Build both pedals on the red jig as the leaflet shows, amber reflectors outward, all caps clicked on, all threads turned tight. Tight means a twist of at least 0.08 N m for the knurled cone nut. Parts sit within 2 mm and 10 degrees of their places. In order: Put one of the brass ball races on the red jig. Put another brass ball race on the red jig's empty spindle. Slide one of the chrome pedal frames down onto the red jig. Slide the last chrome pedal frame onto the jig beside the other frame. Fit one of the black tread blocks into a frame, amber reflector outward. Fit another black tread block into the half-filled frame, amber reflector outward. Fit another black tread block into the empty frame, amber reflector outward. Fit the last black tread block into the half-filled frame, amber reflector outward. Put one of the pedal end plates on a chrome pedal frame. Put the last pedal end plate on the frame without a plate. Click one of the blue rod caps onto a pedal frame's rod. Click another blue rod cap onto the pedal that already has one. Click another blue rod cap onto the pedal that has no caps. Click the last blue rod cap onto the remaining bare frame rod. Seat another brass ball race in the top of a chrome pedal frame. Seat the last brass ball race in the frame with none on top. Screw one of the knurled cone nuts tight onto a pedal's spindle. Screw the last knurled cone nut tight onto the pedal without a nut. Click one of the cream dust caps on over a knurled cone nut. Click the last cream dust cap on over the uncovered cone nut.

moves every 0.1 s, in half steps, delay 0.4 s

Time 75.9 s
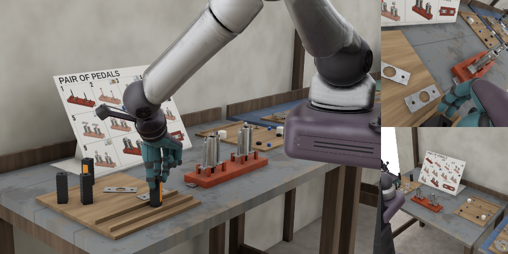C514 R481599519500600500529500596037t515521625i523572625m506573625r490540566l479539559e533488459

Re526588454
Re527592458
Re525598464
Re529604467
Re526608474
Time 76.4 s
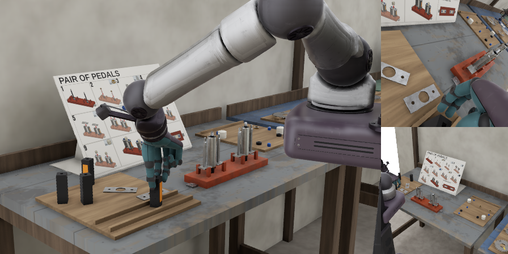C514 R481599519500600500529500596037t515521625i523572625m506573625r490540566l479539559e539503448

hold
Rt500504499i500498500m500498500
R501500502t500506499i500495500m500496500
R501502502m500496500
Rt500504500i500495500m500496500
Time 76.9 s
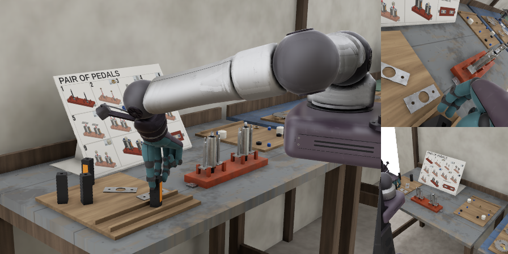C514 R481599519500600501529500596037t515521625i523572625m506573625r490540566l479539559e544523440

Ri500495500m500496500
R502500501t500503500i500495500m500496500
Rt500503500i500495500m500496500
Rt500504500i500495500m500495500
Rt500499500i500499500
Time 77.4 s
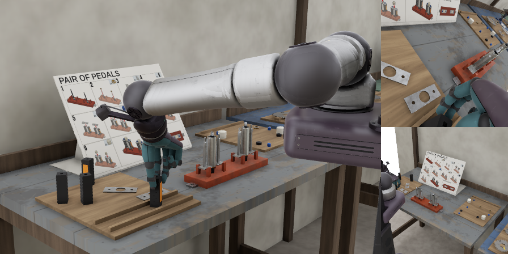C514 R481600519500600500529500596026t515526624i523567625m506569625r490540566l479539559e545528440

Ri500501500m500498500
Rt500506499i500497499m500499499
Rt501513497i499494498m500497498r500500497l500500498
Rt501517496i499492498m500495498l501500497
R502492501t501515496r500500497
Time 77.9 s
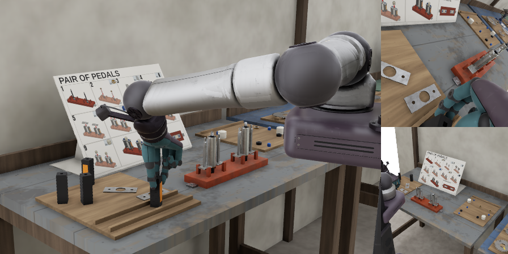C514 R481600519500600500529500596020t515527625i524562626m506563625r490540566l479539559e545528440

R502484501i499491498m499494498r500500497l501501497
R507472506m499493497r500500497
R513460512l500500498
R533450529500496500500t502514496r500500497l500500498
R555442548500490500500
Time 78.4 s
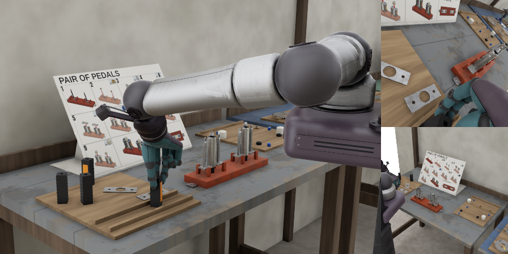C514 R481599519500600500529500596017t515530624i524562626m507563625r490540563l479539557e545528440

R575440564500480500500e539540482
R585440578500470500500i498492497m500494498r500501498l500501498e539536482
R590442585500462500500e531512486
R588444589500456500500e515442500
R589448595500454500500r499501499l500501499e499406510
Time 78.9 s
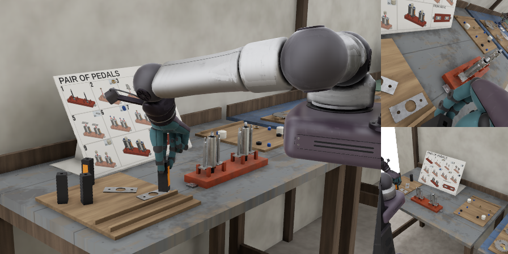C514 R485592522500600500527500596017t515530624i524561626m506563625r490540559l479540553e547522439

R588450597502454501500e483382528
R586452598502454499500e465376546
R583454600502454499500r500502499e452358569
R577458598502456499500e448344597
R574460595502458499500e451336623
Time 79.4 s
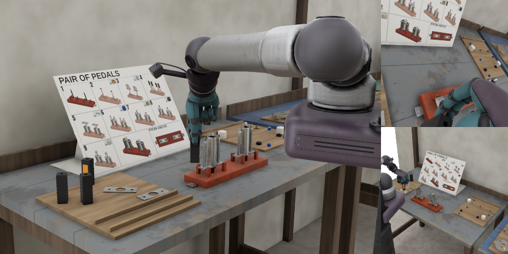C514 R505579542499600499497501600017t515530624i524561626m506563625r490541557l478542551e552518438

R570464594502458499500e455346643
R570466596502458499500e455368658
R568468602502458499500
R566468607502456499500
R565470611502454499500
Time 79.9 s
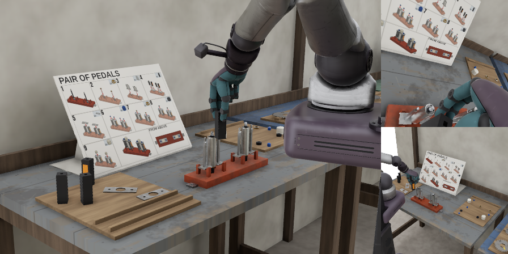C514 R519570560499600499469501595017t515530624i524561626m506562625r490543556l478542551e542487454

R564476613502458499500
R563484611502464501500
R555500602502474501500
R547518587502482501500
R533530564
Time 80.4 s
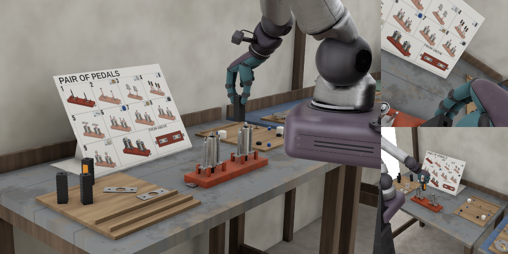C514 R533564581500600499442501581017t515530624i524561626m506562625r490543556l478542551e534463491

R522536538500494500500
R511530518500498500500
R505522506
R502512501
R502506499
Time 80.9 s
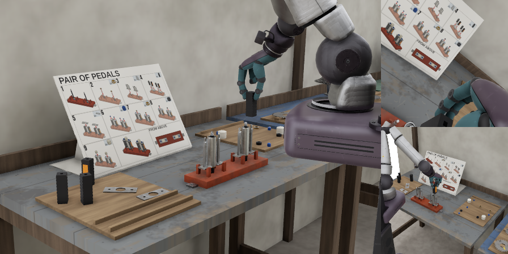C514 R543564601501600500427500569017t515530624i524561626m506562625r490543556l478542551e534457525

hold
hold
hold
hold
hold
